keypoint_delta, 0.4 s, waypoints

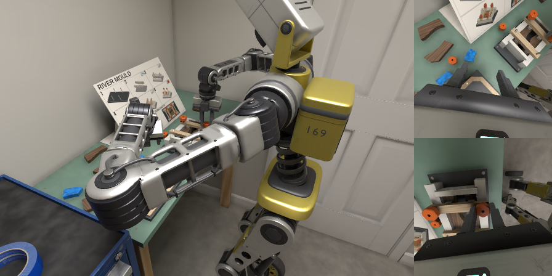R 11 535 922, 0 100 0, 96 0 -28, 29. L -191 479 690, -11 81 58, 98 0 19, 65. Base. Camera 614, 1 55 83, 100 -2 0

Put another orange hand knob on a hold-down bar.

R500500500488500505512500496 L500500500 B500500500
